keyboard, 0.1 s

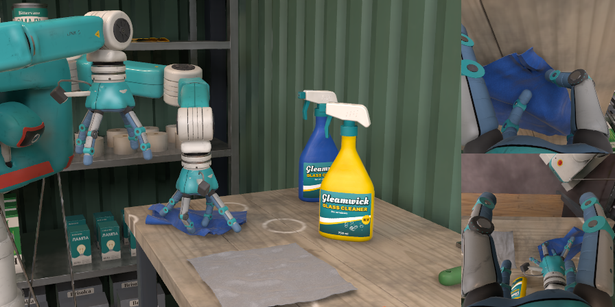R -215 203 995, 0 100 0, 38 0 92, 126, tips 0 -73 123, 72 0 123, 0 72 123, -72 0 123. L -71 385 1108, 0 100 4, -54 3 -84, 30, tips 0 22 123, 96 0 109, 0 -22 123, -93 0 111. Camera 1278, 0 21 98, 100 1 0

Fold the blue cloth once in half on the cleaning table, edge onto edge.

L> z5
